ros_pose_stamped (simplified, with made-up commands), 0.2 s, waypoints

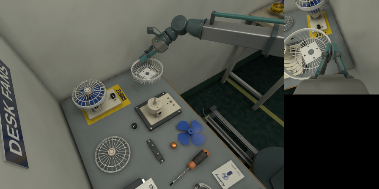R 879 584 947, 20 77 -61, 97 -25 0, 2. Base. Camera 340 892 1518, 51 -27 -82, -52 -85 -4
pose: {position: {x: 0.8795, y: 0.5844, z: 0.9465}, orientation: {x: -0.708, y: -0.549, z: -0.350, w: 0.272}}
gripper: {position: 0.0025}
base: {forward: 0.0000, left: 0.0000, turn_left: 0.000}

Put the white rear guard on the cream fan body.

pose: {position: {x: 0.8263, y: 0.5962, z: 0.9841}, orientation: {x: -0.734, y: -0.513, z: -0.365, w: 0.255}}
gripper: {position: 0.0000}
base: {forward: 0.0002, left: 0.0000, turn_left: 0.000}
